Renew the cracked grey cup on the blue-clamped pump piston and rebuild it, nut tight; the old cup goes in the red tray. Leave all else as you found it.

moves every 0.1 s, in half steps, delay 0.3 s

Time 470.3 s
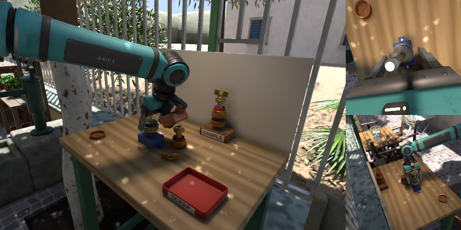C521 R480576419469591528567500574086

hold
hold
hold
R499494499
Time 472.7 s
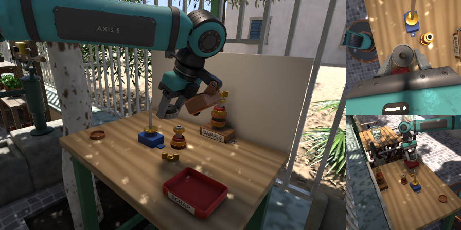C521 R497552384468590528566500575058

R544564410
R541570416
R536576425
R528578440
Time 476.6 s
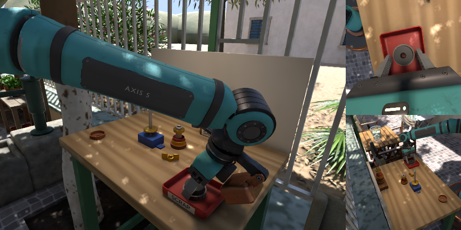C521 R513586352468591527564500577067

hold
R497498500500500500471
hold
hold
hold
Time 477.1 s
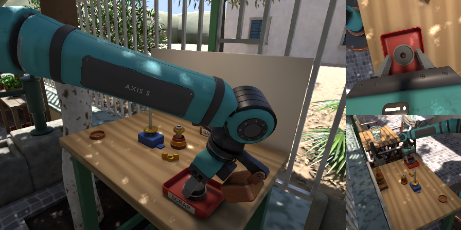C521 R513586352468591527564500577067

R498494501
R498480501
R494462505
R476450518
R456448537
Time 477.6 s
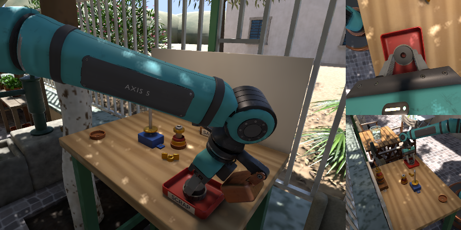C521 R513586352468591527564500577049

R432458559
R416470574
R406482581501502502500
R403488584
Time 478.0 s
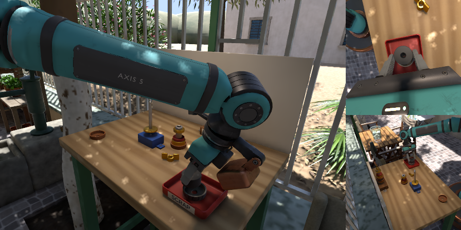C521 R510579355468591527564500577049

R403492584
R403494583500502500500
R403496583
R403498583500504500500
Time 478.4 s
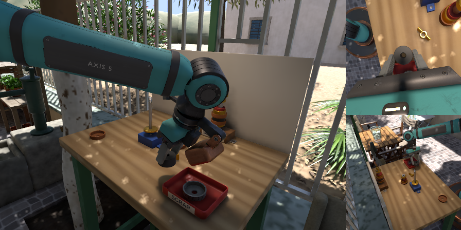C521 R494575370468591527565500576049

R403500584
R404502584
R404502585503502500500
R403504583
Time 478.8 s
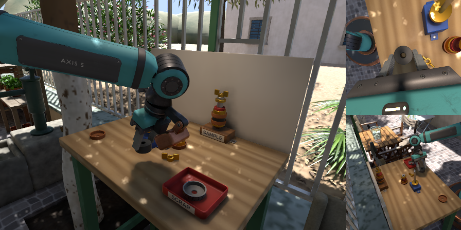C521 R476575386469591527566500575049

R405504582
R405506583501502501500
R405508583
R404510582501502501500
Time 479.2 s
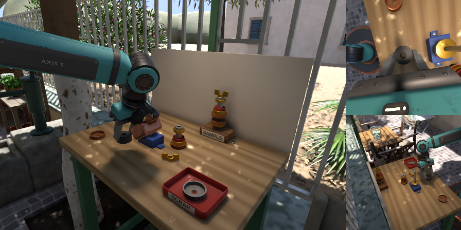C521 R458576402469591528567500574049

R406512581
R413512577
R434512558
R457510536
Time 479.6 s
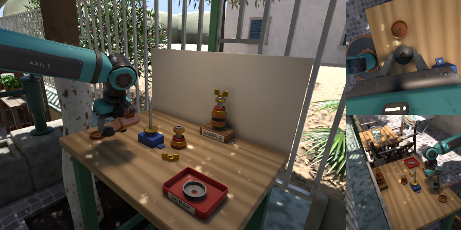C521 R440578417469591528568500574049

R480504516
R491500505
hold
hold
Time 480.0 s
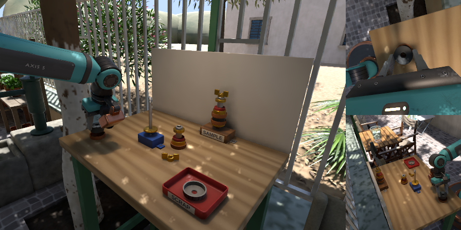C521 R427581429469591528568500574049

hold
hold
R500496497
hold
R500496497
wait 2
R502496496
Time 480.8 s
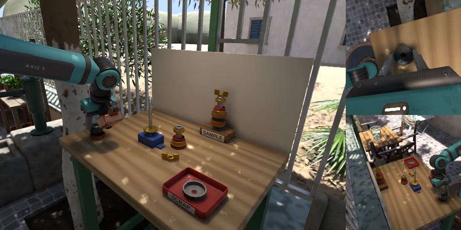C521 R426581430469591529568500573049

R505498493
R503508494
R500520497
R499526499
R500524500
R499514499
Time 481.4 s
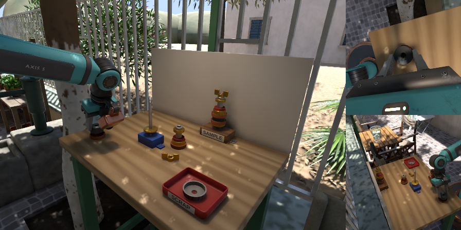C521 R427582429469591529568500573049

R499504499
hold
hold
R499500499499502499528
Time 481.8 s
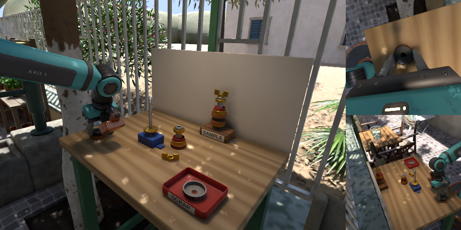C521 R427587429469591529568500574049

hold
R499500499500500500500
hold
R499502499
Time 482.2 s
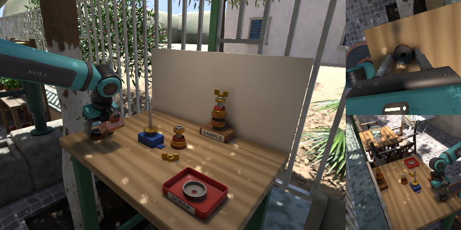C521 R427587429469591529568500573071

R499510499
R499516499
R499516499
R499512499
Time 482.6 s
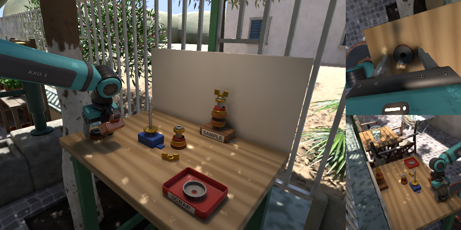C521 R427588429469591529568500573077

hold
hold
hold
R499498499500500500470
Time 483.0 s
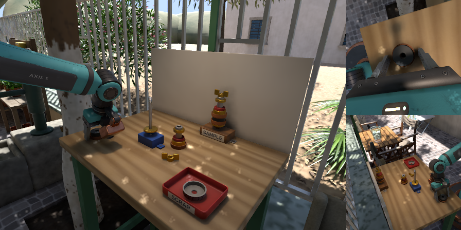C521 R427591429469591529568500573077

hold
hold
hold
R500494500
R501478499
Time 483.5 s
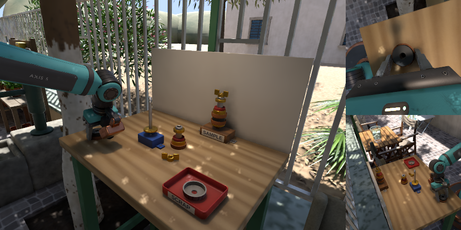C521 R427591429469591529568500573058

R506456497
R517422495
R533396491
R553386489
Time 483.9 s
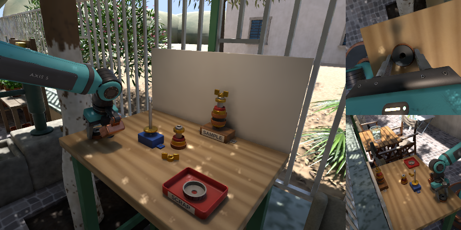C521 R427589429469591528568500573057

R567390487
R578400484500498500500
R586406483
R594412481
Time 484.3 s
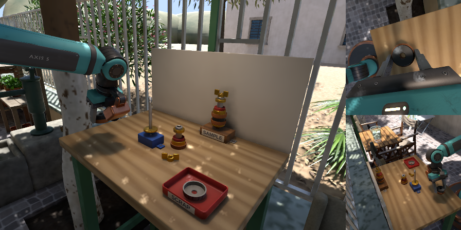C521 R436568427469591529568500573057

R599420480
R606430479
R609438479
R610454478
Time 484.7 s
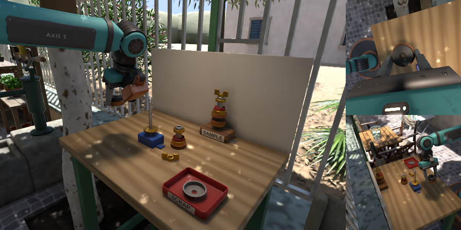C521 R454552424469591528567500574057

R604472478
R576496485
R541512492
R513514496
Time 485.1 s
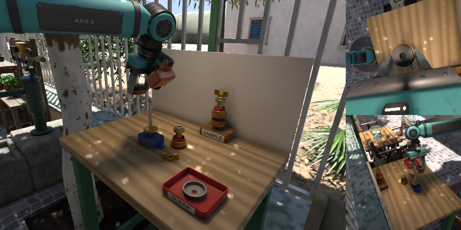C521 R472543421469591528567500574057

hold
hold
hold
R497514500
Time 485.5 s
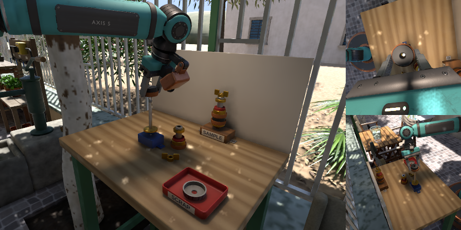C521 R480545419469591528567500574057

R497534500
R497556500
R497568500
R497576500
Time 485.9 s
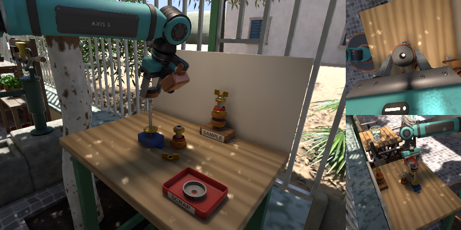C521 R480547419469591528568500574057

R499578499
R499578499
R499576499
R499562499
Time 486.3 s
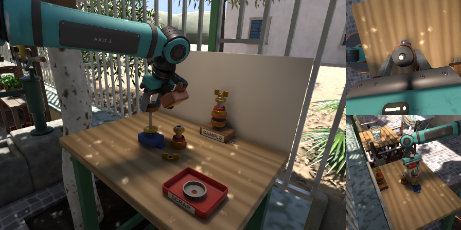C521 R480563419469591528567500574057

R499542499
R499520499
hold
hold
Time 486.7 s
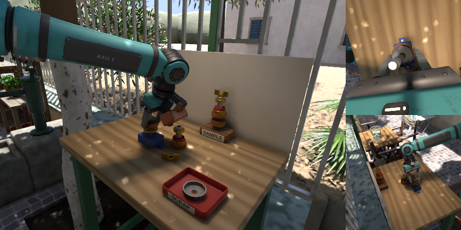C521 R480575419469591528567500574057

R499498499500498500500
hold
hold
R497498500500500500520
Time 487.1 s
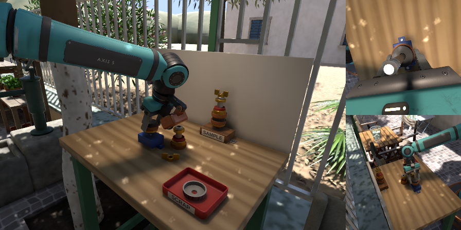C521 R480576419469591528567500574057

hold
hold
hold
R500496497
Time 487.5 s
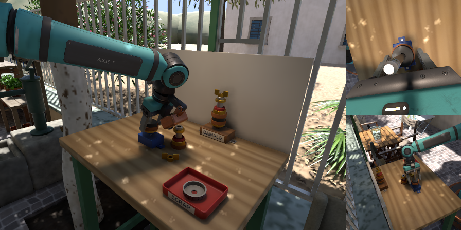C521 R480576419469591528567500574077

R503484494
R512466489
R528440480
R547426474
R568436474
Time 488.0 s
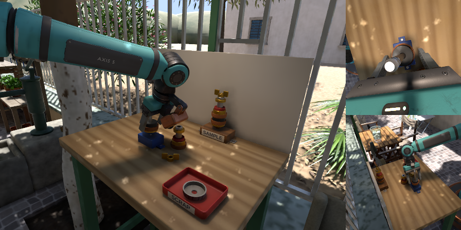C521 R480575419469591528567500574077

R582466477
R589508485
R584540492
R560546497
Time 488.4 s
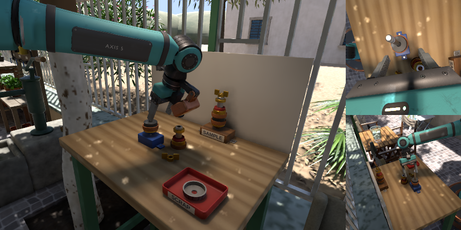C521 R490563415469591528567500574077

R535534500
R513514499
hold
R499500499
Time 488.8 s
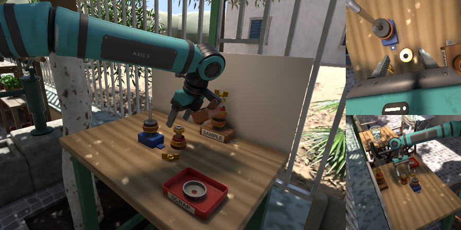C521 R504570413468590528567500574077

hold
hold
R499516501
R497540500
R497574500
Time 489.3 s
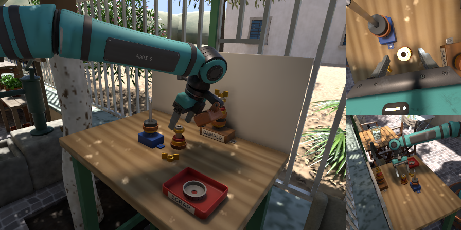C521 R505571413469591528567500574077

R499592499
R499582499
R499554499
R497524500
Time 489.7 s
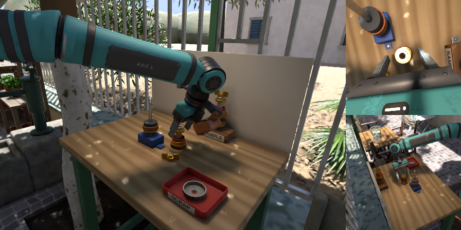C521 R505581413469591528567500574077

R497508500
hold
hold
R499498499500500500470
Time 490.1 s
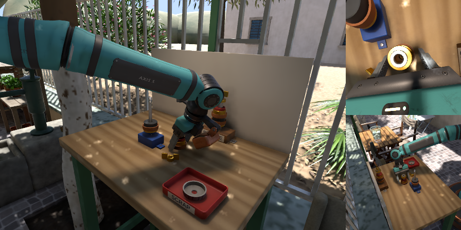C521 R505591413468591528567500574077

hold
hold
hold
R499494501
R499478501
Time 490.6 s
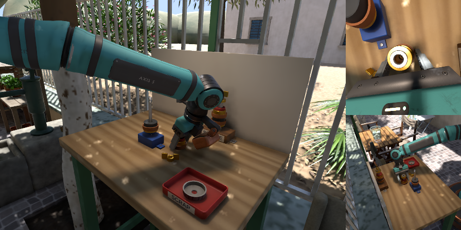C521 R505591413468591528567500574058

R497456500
R496422498
R492394500
R487376501
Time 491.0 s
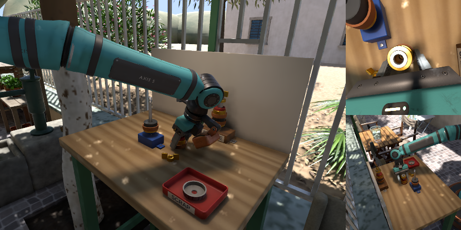C521 R505588414469591528567500574058

R480372502
R470376506
R460380509
R443390514
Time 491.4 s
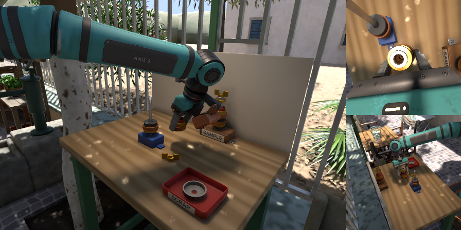C521 R504570414469591528567500574058

R428406516
R414436518
R411466518
R430492515
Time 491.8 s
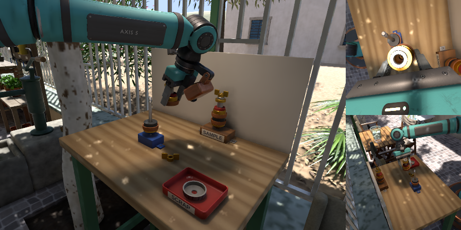C521 R495549416469591528567500574058

R456508510
R480510505
hold
hold
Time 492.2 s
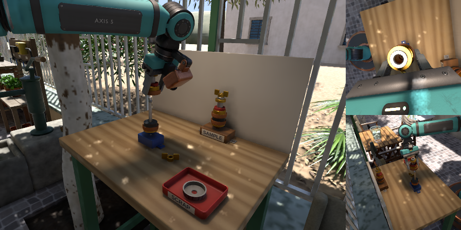C521 R480544419469591528567500574058

hold
R499504496
R499516496
R497524497
R499524499
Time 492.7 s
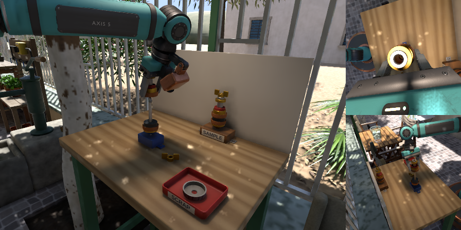C521 R479546420469591528567500574058

R499524499
R499526499
R499526499
R499524499
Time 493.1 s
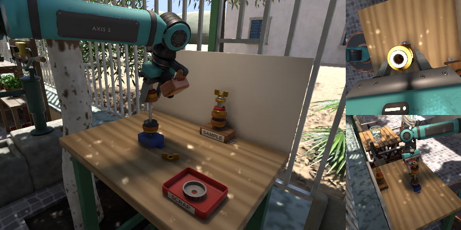C521 R479550419469591528567500574058

R499524499
R499524499
R499524499
R499524499
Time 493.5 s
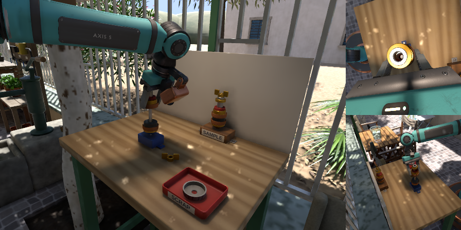C521 R479556419469591528567500574058

R499526499
R497526500
R497526500
R499524499
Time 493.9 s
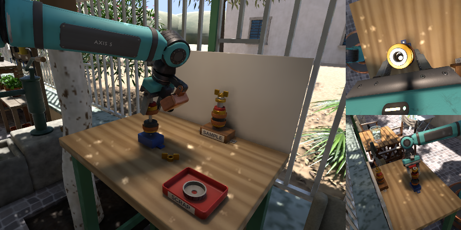C521 R480562419468591528567500574058

R499522499
R499516499
R499508499
hold
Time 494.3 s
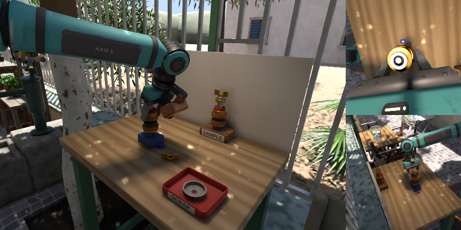C521 R480567419468591528567500574058

hold
R497502500500500500522
hold
hold
hold
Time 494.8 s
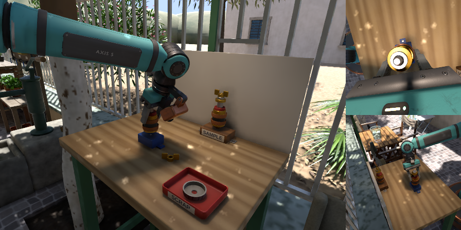C521 R480569419468591528567500574058

R502490496499498499500
R506476492497496497500
R514460482496490493500
R523446469492482488500
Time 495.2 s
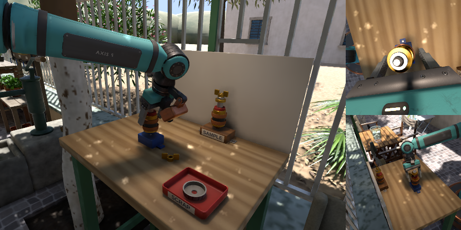C521 R479570419468591528567500574080

R532450457489474483500
R537466450486470483500
R537492446487468482500
R533512445488466482500
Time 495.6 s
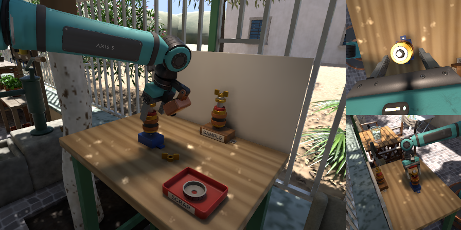C521 R482564416471592524562499578080

R528528449491466480500
R524538454491468478500
R522546456492468477500
R520552456494468477500
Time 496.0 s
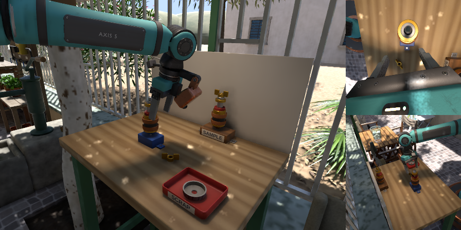C521 R489561407478597511545500589080

R522558455495470478500
R521568453495474481500
R518564460497482484500
R512550472499490492500
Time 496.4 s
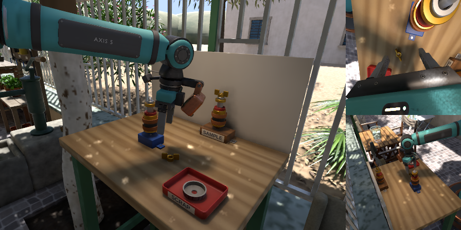C521 R494570398490599503525500597080

R504526483
R501510492
hold
hold
